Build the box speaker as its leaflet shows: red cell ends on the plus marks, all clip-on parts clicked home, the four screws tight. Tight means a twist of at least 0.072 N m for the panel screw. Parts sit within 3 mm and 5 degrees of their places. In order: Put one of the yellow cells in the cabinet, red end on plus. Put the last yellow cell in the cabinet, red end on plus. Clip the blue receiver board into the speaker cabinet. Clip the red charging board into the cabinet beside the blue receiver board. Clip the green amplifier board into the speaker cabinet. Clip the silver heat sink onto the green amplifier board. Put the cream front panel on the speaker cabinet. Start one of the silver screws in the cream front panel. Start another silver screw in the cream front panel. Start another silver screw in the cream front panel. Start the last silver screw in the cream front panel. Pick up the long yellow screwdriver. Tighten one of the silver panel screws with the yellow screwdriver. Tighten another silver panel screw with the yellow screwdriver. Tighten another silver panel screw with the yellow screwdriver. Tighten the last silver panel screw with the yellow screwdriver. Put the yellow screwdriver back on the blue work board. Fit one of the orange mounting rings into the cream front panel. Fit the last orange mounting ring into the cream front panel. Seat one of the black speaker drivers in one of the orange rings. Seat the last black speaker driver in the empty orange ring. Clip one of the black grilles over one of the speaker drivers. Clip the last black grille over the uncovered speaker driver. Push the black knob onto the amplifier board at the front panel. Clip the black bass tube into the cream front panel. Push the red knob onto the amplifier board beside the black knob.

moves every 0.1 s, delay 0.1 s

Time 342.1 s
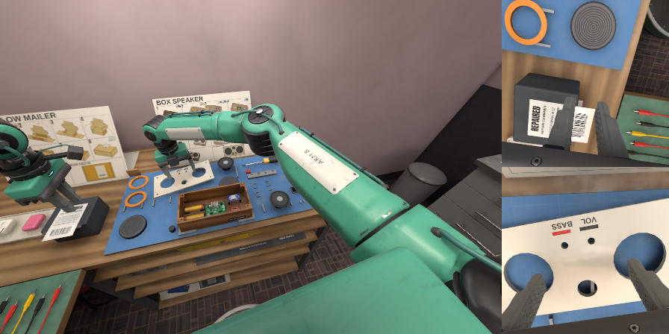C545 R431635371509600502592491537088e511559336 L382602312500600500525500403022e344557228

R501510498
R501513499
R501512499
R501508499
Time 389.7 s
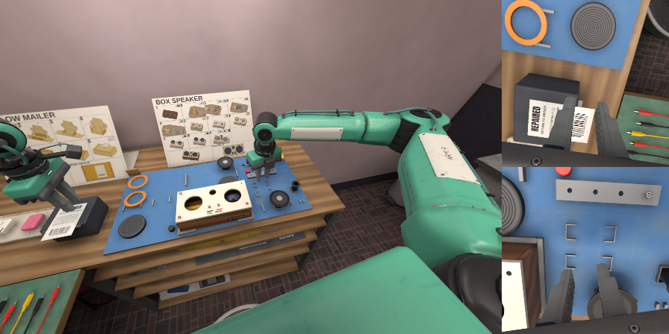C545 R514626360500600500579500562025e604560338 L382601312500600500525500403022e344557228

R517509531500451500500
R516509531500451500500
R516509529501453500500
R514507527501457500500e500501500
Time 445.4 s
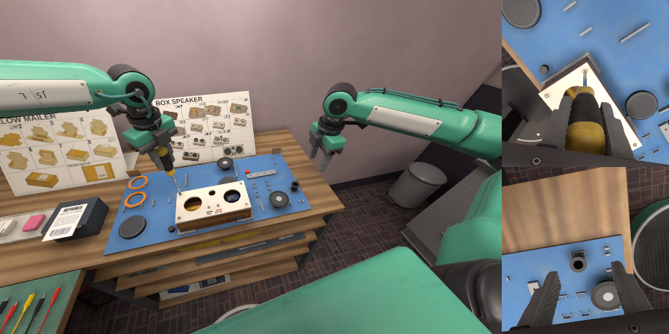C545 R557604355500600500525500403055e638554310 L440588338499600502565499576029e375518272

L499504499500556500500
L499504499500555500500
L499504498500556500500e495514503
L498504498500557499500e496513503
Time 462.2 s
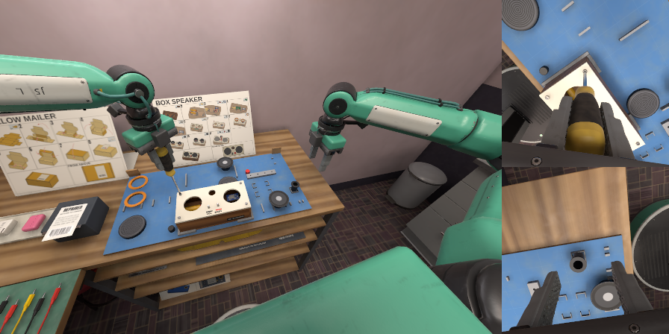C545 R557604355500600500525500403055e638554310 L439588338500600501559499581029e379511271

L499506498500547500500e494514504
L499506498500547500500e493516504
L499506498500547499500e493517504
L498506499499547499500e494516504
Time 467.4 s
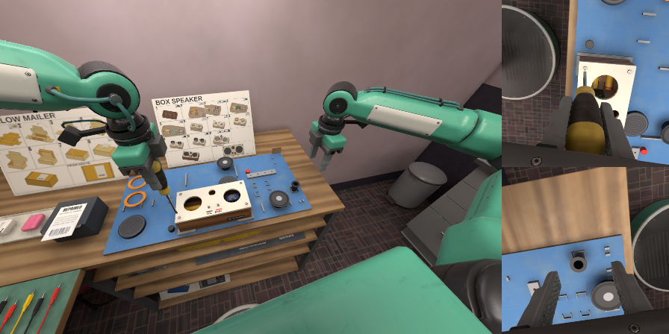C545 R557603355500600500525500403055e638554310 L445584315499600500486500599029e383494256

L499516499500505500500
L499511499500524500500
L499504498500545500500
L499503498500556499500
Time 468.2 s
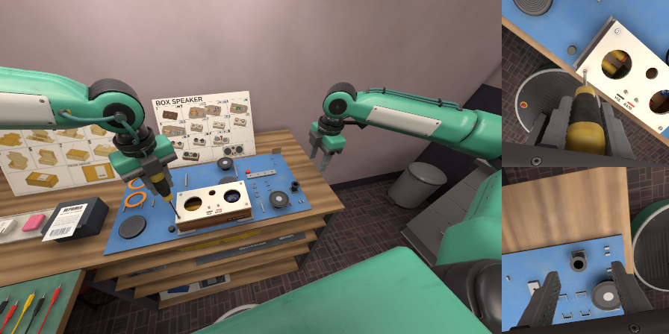C545 R557604355500600500525500403055e638554310 L446588315500600501587500550029e374508261

L499503498499558500500
L499503498499559500500
L499503498499559499500e491520506
L498503498499558499500
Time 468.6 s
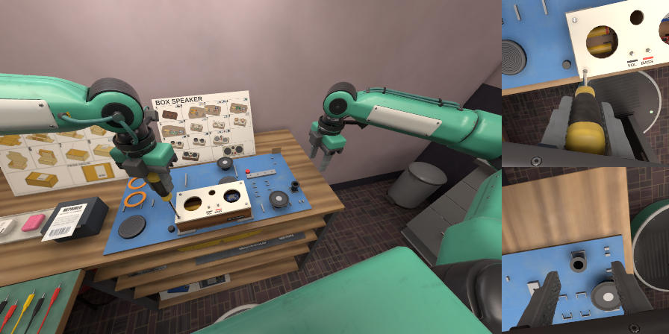C545 R557604355500600500525500403055e638554310 L446588316500600501594500467029e370515263

L499503498500558500500
L499503498500558500500e495518506
L498503498500558500500
L498504498500558500500e496516505
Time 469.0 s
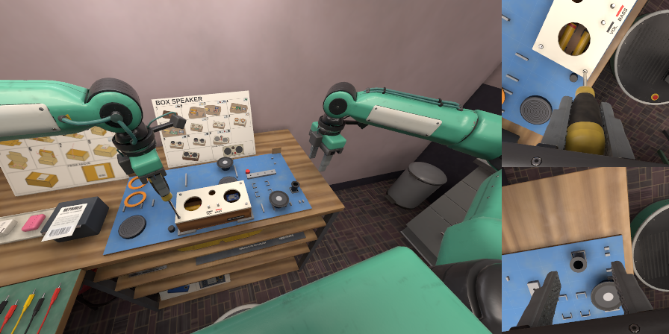C545 R557604355500600500525500403055e638554310 L446588315501600501547500412029e368520265

R499499499 L498504498499558500500e496515505
L498504498499558500500e498515506
L498504498500555500500e498515505
L498504498500535500500
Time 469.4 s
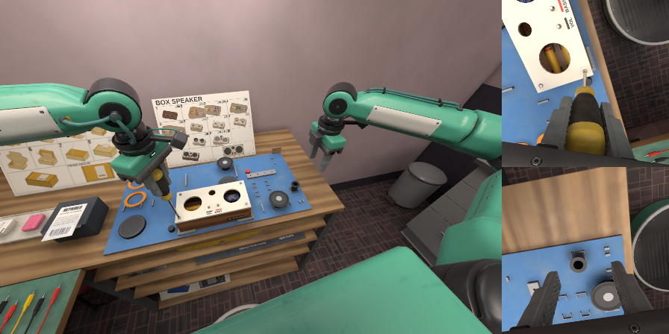C545 R557604355500600500525500403055e638554310 L445588315501600500457500410029e366527266

hold
hold
hold
L499496499499502501500
L500490499499500501500
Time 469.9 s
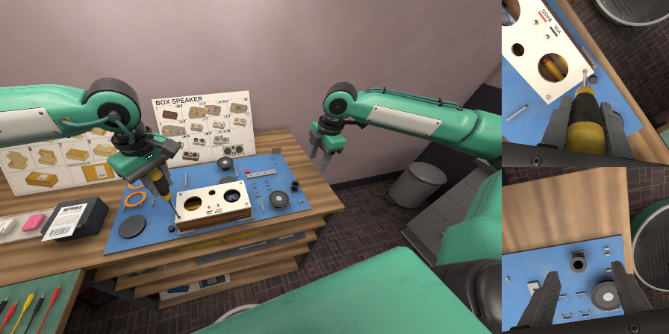C545 R557604355500600500525500403055e638554310 L445588315501600500447500416029e366528267

L500489498500479500500
L499494498500456500500e502488496
L499498498500445500500e503485495
L499499499500444500500
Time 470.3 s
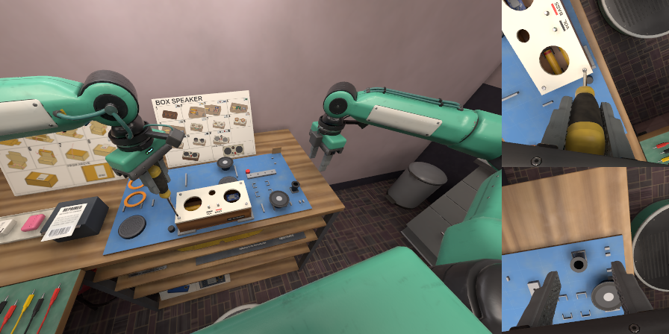C545 R557604355500600500525500403055e639554310 L446585315501600499475500403029e367525265

L499500499500444500500
L499499499501444500500e505485496
L499499499500444501500
L500499499500443501500
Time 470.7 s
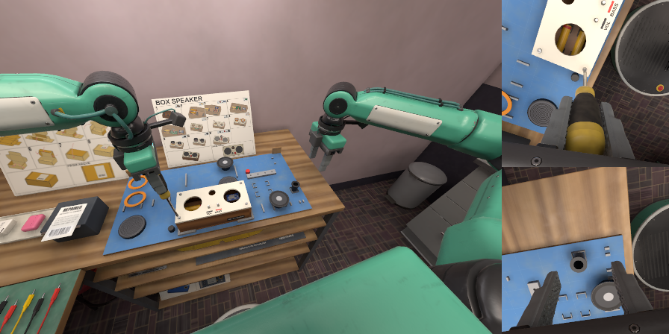C545 R557604355500600500525500403055e639554310 L445585315501600501563500422029e369517263

L500500499500443500500e508484496
L499499499500443500500
L499498499501444500500
L499499498500443501500e511481496
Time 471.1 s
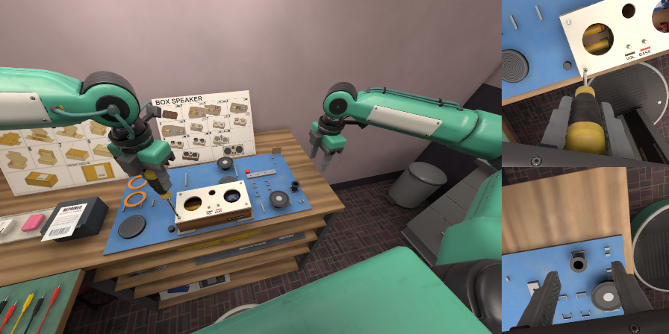C545 R557604355500600500525500403055e638554310 L445585315500600501599500485029e371512261

L499500498500443501500
L500499499500443500500
L500499499500444500500e513481496
L499500498500447500500
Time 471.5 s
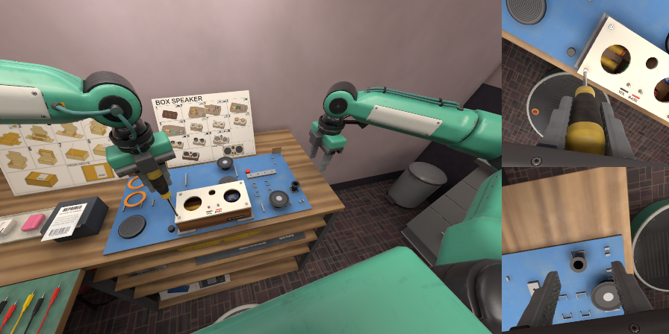C545 R557603355500600500525500403055e638554310 L445585315500600501570500572029e377501259

L499505498500466501500
L499511499500492500500
L499509499500521500500
L498504498500543500500
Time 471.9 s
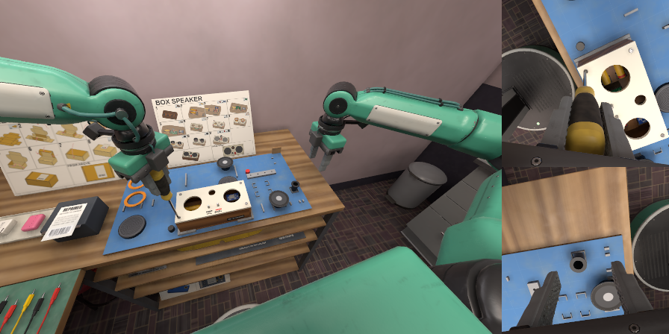C545 R557603355500600500525500403055e638554310 L445588315499600501538500593029e379499259

L498503498500553500500e487520507
L498503498500556500500
L499503498500557500500e490520507
L499503499500557500500
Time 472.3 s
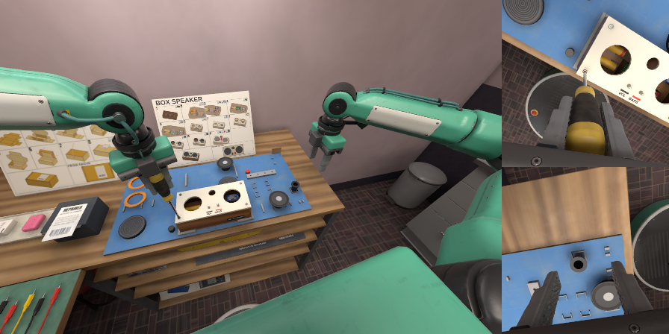C545 R557604355500600500525500403055e638554310 L445588315500600502593499537029e373509261

L499503499500556500500
L499503498500556500500e493518506
L499503498500556500500
L499503498500556500500
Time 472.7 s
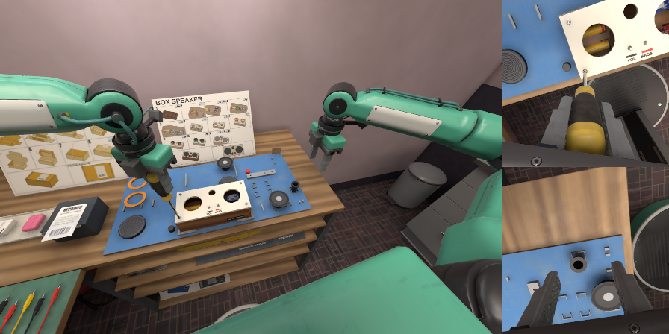C545 R557604355500600500525500403055e638554310 L446588315501600501590500457029e370516263

L498503498500556500500e494519506
L498503498500556500500
L498503498500556500500e496516505
L499504499500556500500
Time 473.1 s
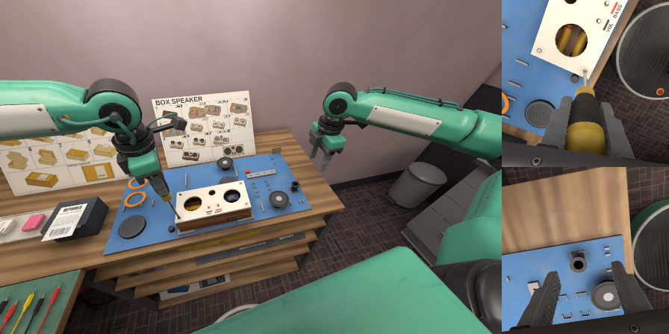C545 R557604355500600500525500403055e638554310 L446588315501600501531500405029e367522265

L499504499500556500500e497515506
L499504499500556500500e498514506
L498504498500556500500e498514505
L498504498500556500500e498515505
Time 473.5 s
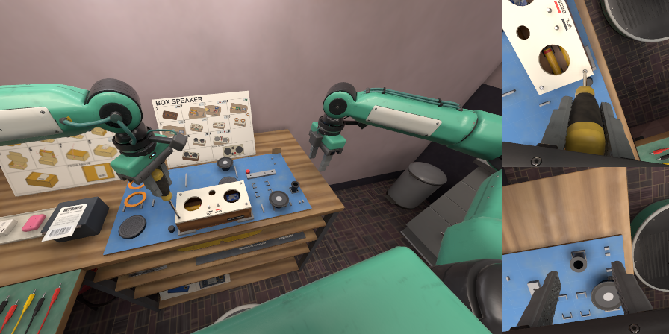C545 R557604355500600500525500403055e638554310 L446588315501600500451500413029e366528267

L498504498500556500500e498515505
L499504499500556500500e499515506
L499504499500556500500e499514505
L499504499500556500500e500514505
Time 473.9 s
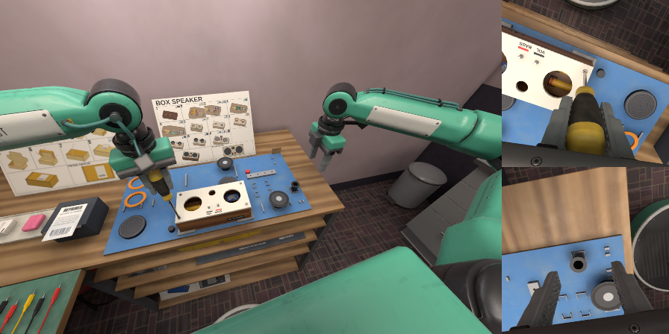C545 R557604355500600500525500403055e638554310 L445588315500600499403500476029e366533268

L499504499500556500500e499513504
L499504498500553500500
L499504498500533500500
L498504499500513500500
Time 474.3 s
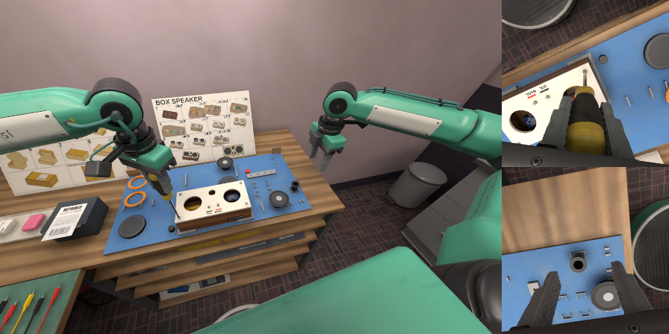C545 R557604355500600500525500403055e638554310 L445588315499600500413499549029e365536269

hold
hold
L499496499500502500500
L499490499500500500500
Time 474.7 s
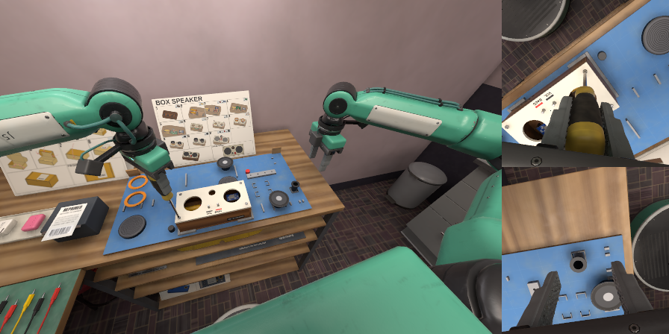C545 R557604355500600500525500403055e638554310 L445588315500600500415500553029e365536269

L499490498500480501500
L500495497500458501500e502488498
L500498498500447500500e501487496
L499498499500445500500
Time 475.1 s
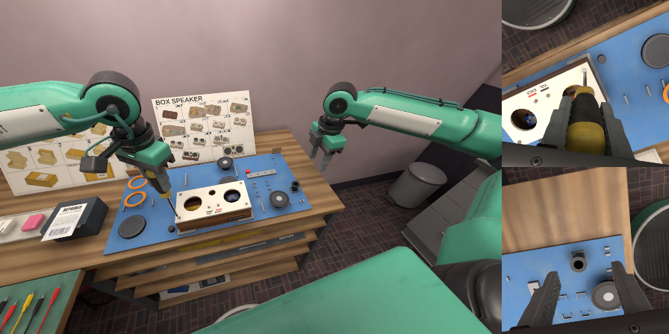C545 R557604355500600500525500403055e639554310 L445585315499600499401499517029e366532268

L499499499500444500500
L500500499500444500500e501488496
L500500499501445500500
L500499498501445500500
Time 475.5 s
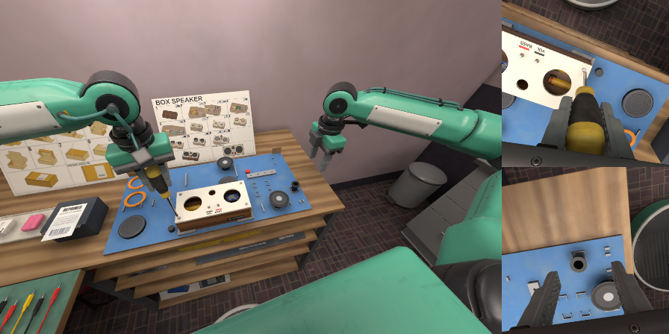C545 R557604355500600500525500403055e639554310 L445586315500600499415499447029e366528267

L499499498500444500500e503487496
L499499499500445500500
L499499499500445500500
L500500499500445500500e505486496
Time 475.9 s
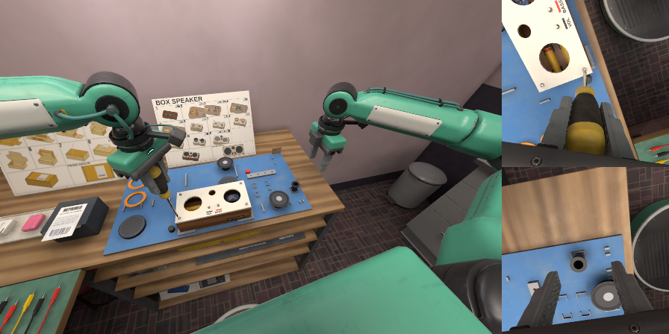C545 R557604355500600500525500403055e639554310 L445586315501600500481500402029e367523265

L499499499500444500500
L499499499500444501500
L499499498500445501500e506485497
L500499499501445500500
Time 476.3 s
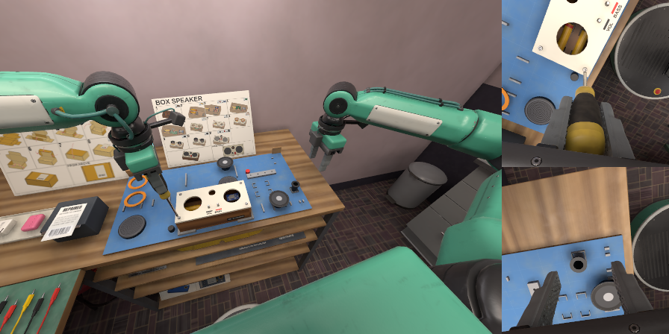C545 R557603355500600500525500403055e638554310 L445586315501600500567500426029e370515263

L500499499501444500500e508482495
L499499498500445500500
L499499499500444500500
L499499499500445500500e512482497
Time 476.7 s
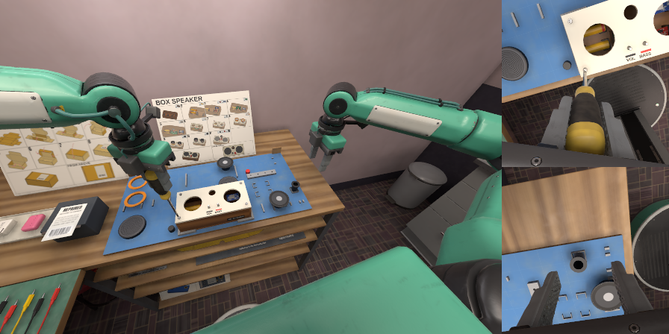C545 R557604355500600500525500403055e638554310 L445586315500600501600500499029e373508260

L499499499500445501500
L500499498500445501500
L500499498500445500500e515481496
L499500499500449500500
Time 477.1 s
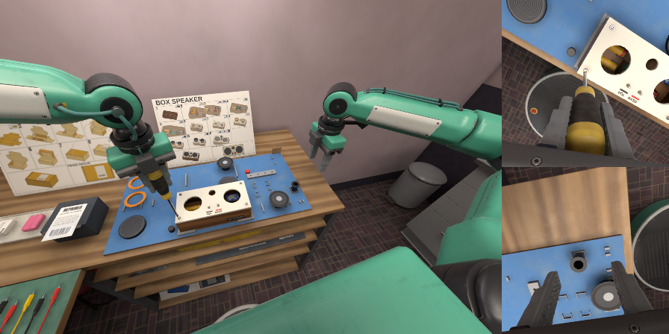C545 R557604355500600500525500403055e638554310 L445586315499600501576500565029e378501259

L499505499500467500500
L499511498500492500500
L499509499500521500500
L499504498500543500500
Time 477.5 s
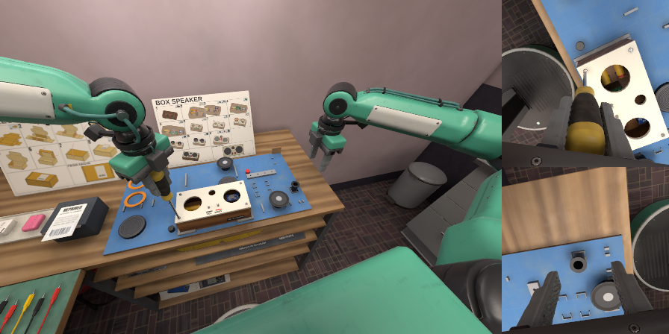C545 R557604355500600500525500403055e638554310 L445588315499600501541500591029e380498259

L499504498500554500500e486521507
L499504498499555499500e487521507
L499504498499556500500e488522508
L499504498500557500500e488522507
